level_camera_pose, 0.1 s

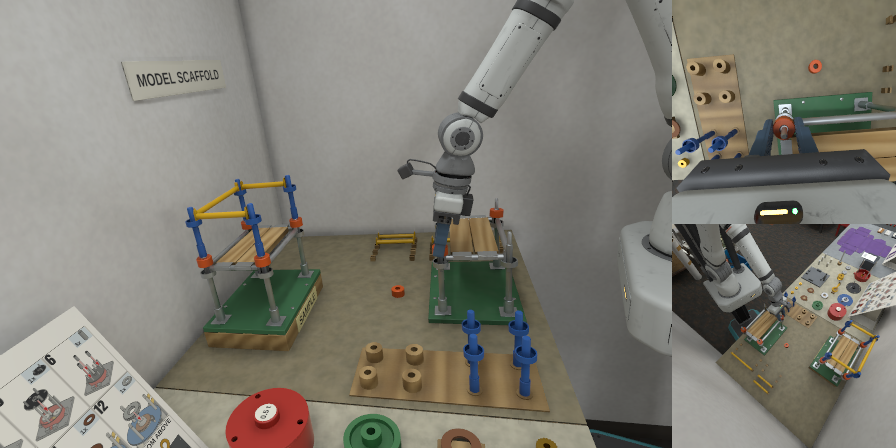R 160 353 736, -20 98 5, 24 0 97, 30. Base. Camera 1317, -5 35 94, 99 14 0
R540588434480598505524500597030 B500500500

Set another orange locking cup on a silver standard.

R540588434480598505524500597040
